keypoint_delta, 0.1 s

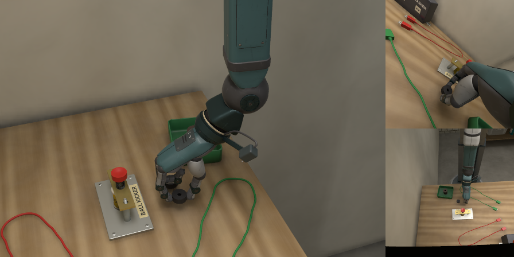R -28 674 680, 0 100 0, -99 0 -12, 12, tips 15 28 124, 16 66 125, 6 44 72. Base. Camera 1567, 0 61 79, 100 1 0

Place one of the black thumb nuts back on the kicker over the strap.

R484465493489500498512500501t500506499i501493498m500500498 B500500500
